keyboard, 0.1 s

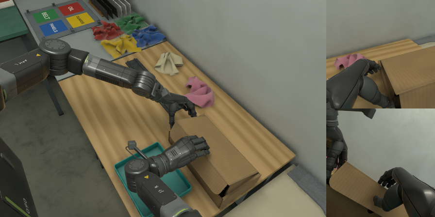R 102 709 433, 58 73 36, 62 -69 38, 36, tips 16 24 123, 21 74 125, 4 76 124, -13 79 122, -28 81 109. L 78 756 592, 26 88 -40, -82 -2 -57, 90, tips 18 7 124, 21 -98 125, 4 -98 125, -13 -100 122, -27 -97 106. Base. Camera 841, 0 76 65, 100 0 0

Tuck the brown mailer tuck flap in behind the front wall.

R> d1 r1 w1 z13 thumb 0 -1 0 L> x2
